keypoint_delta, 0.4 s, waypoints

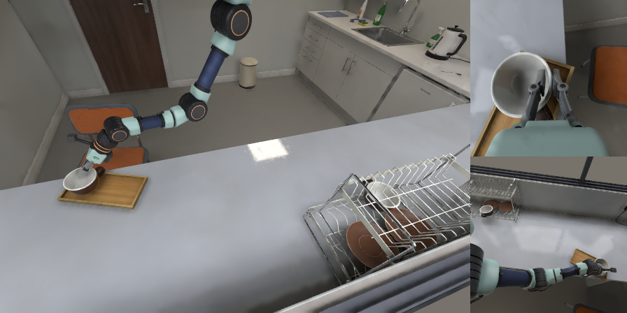R -563 657 511, -67 66 -33, -31 15 94, 12. Base. Camera 710, 3 73 68, 100 -4 0

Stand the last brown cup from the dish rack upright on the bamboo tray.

R500500500510497474492505525
